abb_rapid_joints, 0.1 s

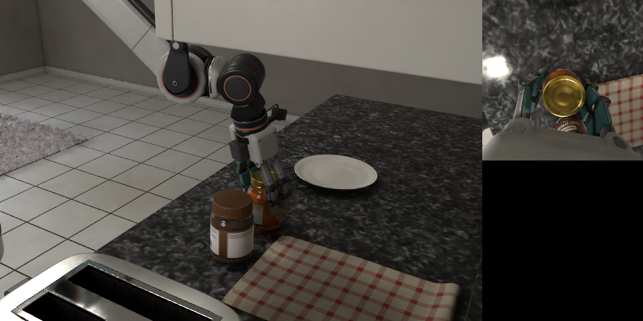R joints 28 51 132 11 80 130, 721 -311 66, 24 9 -97, 36 -93 1, 69. Torso joints 215. Camera 438 -1158 533, 24 88 -40, 97 -25 2
MoveAbsJ [27.9,51.4,132.3,11.2,80.0,129.7], vmax, fine, tool0;
g_MoveTo 69.3;
Set_torso [215.1];

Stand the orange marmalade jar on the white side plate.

MoveAbsJ [27.7,50.9,131.2,11.2,80.0,130.0], vmax, fine, tool0;
g_MoveTo 59.4;
